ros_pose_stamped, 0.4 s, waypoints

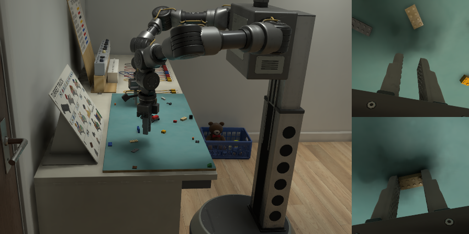R 545 -219 29, 0 0 -100, -98 -21 0, 31. L 533 228 69, 0 0 -100, -36 -93 1, 21. Base. Camera 610 1609 668, -13 -92 -36, -99 12 4
right_pose: {position: {x: 0.5447, y: -0.2187, z: 0.0288}, orientation: {x: -0.777, y: 0.630, z: -0.001, w: 0.001}}
right_gripper: {position: 0.0310}
left_pose: {position: {x: 0.5325, y: 0.2277, z: 0.0688}, orientation: {x: 0.983, y: -0.183, z: -0.001, w: 0.002}}
left_gripper: {position: 0.0214}
base: {forward: 0.0000, left: 0.0000, turn_left: 0.000}

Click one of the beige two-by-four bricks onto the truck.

right_pose: {position: {x: 0.5436, y: -0.2158, z: 0.0364}, orientation: {x: -0.779, y: 0.627, z: -0.001, w: 0.001}}
right_gripper: {position: 0.0000}
left_pose: {position: {x: 0.5325, y: 0.2277, z: 0.0689}, orientation: {x: 0.983, y: -0.183, z: -0.001, w: 0.002}}
